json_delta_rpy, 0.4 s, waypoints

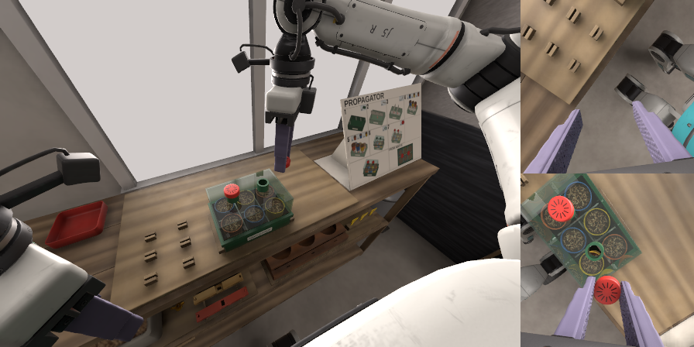R 423 -206 1000, -1 -1 -100, 74 -67 0, 34. L 274 136 950, 0 0 -100, -67 -74 0, 70. Base. Camera 147 -33 1245, 69 -29 -66, -39 -92 0

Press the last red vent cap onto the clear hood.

{"right": {"position": {"x": 5.7, "y": 45.3, "z": -7.8}, "rotation": {"roll": 0.4, "pitch": -0.3, "yaw": 0.0}, "grip": 0.00}, "left": {"position": {"x": -0.1, "y": 0.0, "z": -0.2}, "rotation": {"roll": -0.1, "pitch": 0.0, "yaw": 0.0}}}
